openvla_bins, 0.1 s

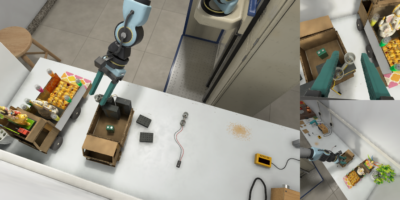R -179 -12 691, -49 74 46, -73 -64 24, 44. Camera 816, 1 -42 -91

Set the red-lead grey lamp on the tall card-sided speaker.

129 125 126 128 128 128 140
